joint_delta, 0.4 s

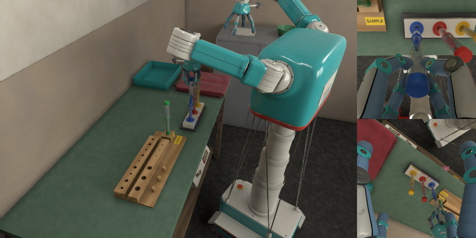R joints 113 51 -67 103 122 -101 -19, 359 -110 477, 0 0 -100, -19 98 0, 126, tips 0 -73 123, 72 0 123, 0 72 123, -72 0 123. L joints 103 55 -98 107 -74 72 41, 437 180 270, 0 0 -100, 91 -42 0, 18, tips 0 16 122, 15 0 122, 0 -15 123, -17 0 123. Torso joints 506. Base. Camera -255 1131 903, 51 -63 -59, -78 -63 -1

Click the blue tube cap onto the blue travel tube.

L467478466501457450516485t500483490i474500483m502525484r525501484 B500500500
